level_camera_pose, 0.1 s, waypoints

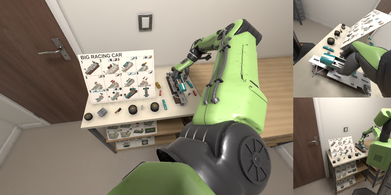R 214 484 512, 5 96 -26, -99 2 -14, 32, tips 15 23 124, 24 70 125, 6 70 125, -10 43 55. Base. Head -38 52. Camera 588, 0 79 61, 100 0 0
R553621378505596474401502486032t500500500i500500500m500500500r500500500 B500500500 E500500

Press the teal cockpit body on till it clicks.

R553622378504596474401501487017t502518495i499490498m500491497 E502500
